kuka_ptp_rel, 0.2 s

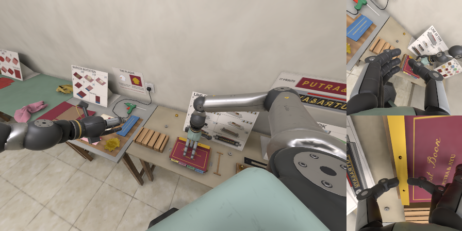R joints 72 60 -97 107 -71 -16 2, 442 -327 73, 1 0 -100, -68 74 -1, 15, tips 0 -20 130, 23 103 128, 0 13 130, -23 99 132. L joints 95 55 -95 128 -36 -11 -127, 525 23 361, 41 -68 -60, -41 -73 55, 16, tips 0 18 144, 23 -16 147, 0 -16 147, -23 -16 146. Torso joints 829. Base. Head -26 46. Camera 127 -36 756, 62 -30 -72, -44 -90 0

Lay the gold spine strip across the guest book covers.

R: PTP_REL {A1 -0.19, A2 -0.33, A3 -0.04, A4 -0.25, A5 0.16, A6 -0.13, A7 0.05}
R: GRIP(0.0)
L: GRIP(16.5)
